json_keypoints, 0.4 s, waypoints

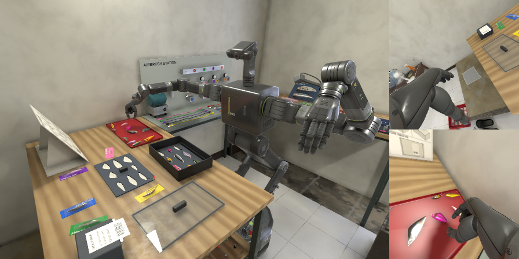R 449 -672 94, 6 6 -100, 57 -82 -1, 13, tips 15 27 124, 15 67 126, 6 43 74, -10 41 65, -22 39 59. L 349 490 331, 0 0 -100, -98 -17 0, 96, tips 15 12 123, 21 -106 124, 4 -106 125, -13 -107 122, -28 -104 102. Base. Camera 986 715 625, -58 -71 -41, -78 63 0
{"right": {"points": [441.3, -678.9, 213.5, 439.2, -658.7, 94.1, 458.1, -685.7, 93.7], "thumb": [14.7, 26.9, 124.1], "index": [15.3, 66.8, 125.7], "middle": [5.8, 43.0, 74.3], "ring": [-9.9, 40.6, 65.5], "little": [-21.6, 39.3, 59.4]}, "left": {"points": [349.0, 489.9, 450.8, 292.3, 479.7, 330.6, 406.6, 499.8, 331.0], "thumb": [15.1, 12.0, 123.1], "index": [21.1, -105.7, 124.2], "middle": [4.0, -106.2, 125.3], "ring": [-12.5, -106.9, 121.5], "little": [-28.1, -104.4, 102.2]}, "base": [0.0, 0.0, 0.000]}

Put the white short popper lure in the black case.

{"right": {"points": [434.3, -761.7, 177.5, 440.3, -742.9, 58.0, 448.2, -775.2, 58.0], "thumb": [14.8, 26.4, 124.2], "index": [14.8, 66.2, 125.7], "middle": [6.2, 43.2, 74.0], "ring": [-9.9, 40.5, 65.1], "little": [-21.3, 39.3, 59.2]}, "left": {"points": [350.0, 489.5, 450.7, 293.1, 479.3, 330.6, 407.4, 499.4, 330.8]}, "base": [0.0, -0.1, 0.000]}
